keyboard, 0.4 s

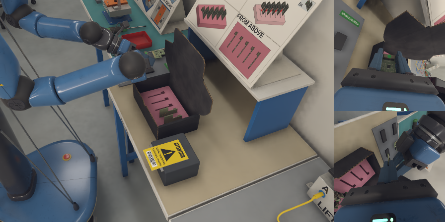R -74 649 825, -1 64 77, -28 -74 61, 2. L -36 663 876, 88 47 -6, 30 -67 -68, 37. Base. Camera 794, 3 72 69, 100 -4 0

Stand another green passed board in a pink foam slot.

R> x2 L> a1 r1 z15
